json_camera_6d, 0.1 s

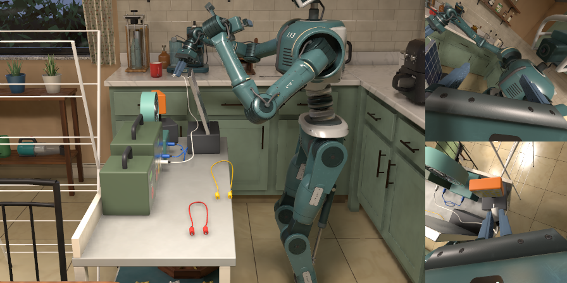R -165 -314 2207, -43 90 -5, -54 -21 81, 13. L 81 -401 1711, 37 -17 92, 88 -27 -40, 110. Base. Camera 1494, 0 -95 -31
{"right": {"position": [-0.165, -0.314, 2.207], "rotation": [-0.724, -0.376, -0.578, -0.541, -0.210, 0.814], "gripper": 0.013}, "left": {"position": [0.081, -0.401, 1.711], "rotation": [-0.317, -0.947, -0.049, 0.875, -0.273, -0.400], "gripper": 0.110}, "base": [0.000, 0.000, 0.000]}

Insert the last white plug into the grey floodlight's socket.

{"right": {"position": [-0.156, -0.261, 2.222], "rotation": [-0.769, -0.369, -0.522, -0.500, -0.162, 0.851], "gripper": 0.000}, "left": {"position": [0.081, -0.401, 1.711], "rotation": [-0.317, -0.947, -0.049, 0.875, -0.273, -0.400], "gripper": 0.110}, "base": [0.000, 0.000, 0.000]}
